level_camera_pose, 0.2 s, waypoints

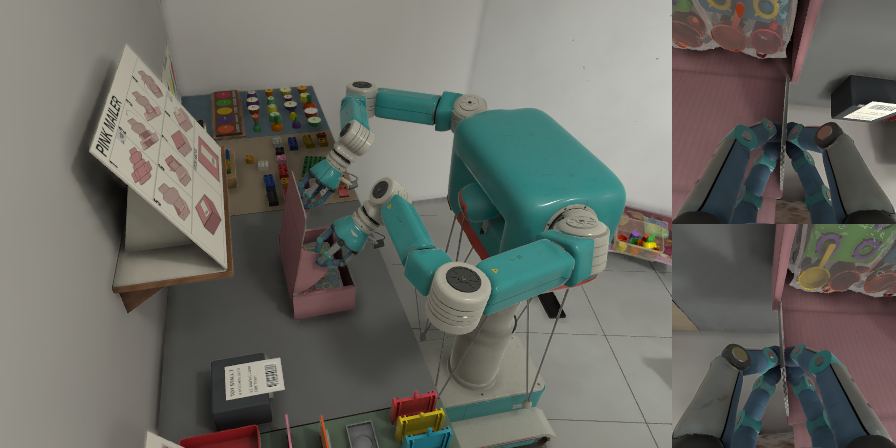R -79 765 1002, -61 74 -27, -23 -49 -84, 3, tips 0 -9 121, 6 0 123, 0 7 122, -8 0 122. L -30 766 793, -69 70 -16, 67 56 -49, 2, tips 0 8 122, 6 0 122, 0 -7 123, -7 0 123. Base. Camera 1721, 0 64 77, 100 0 0
R480691500439574473477451416003t500500500i500500500m500500500r500500500 L492691448431570484567556451002t500500500i500500500m500500500r500500500 B500500500

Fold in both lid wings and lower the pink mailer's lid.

R481691498435573478468448421000t500523483i465500466m500467469r533500469 L494694450423561481561562451000t500475480i466500468m500535467r536500467
